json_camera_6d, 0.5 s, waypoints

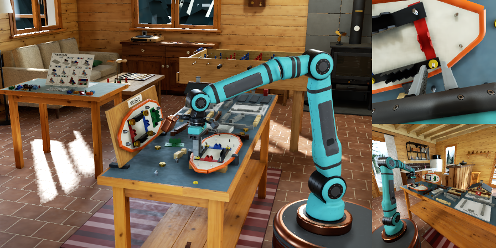R 49 118 1936, 0 96 28, -34 27 -90, 28. Base. Camera 735, 0 -96 -28
{"arm": {"position": [0.049, 0.118, 1.936], "rotation": [0.939, 0.097, -0.329, -0.343, 0.266, -0.901], "gripper": 0.028}, "base": [0.000, 0.000, 0.000]}

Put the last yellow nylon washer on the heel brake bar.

{"arm": {"position": [0.041, 0.128, 1.813], "rotation": [0.996, 0.026, -0.087, -0.091, 0.286, -0.954], "gripper": 0.028}, "base": [0.000, 0.000, 0.000]}
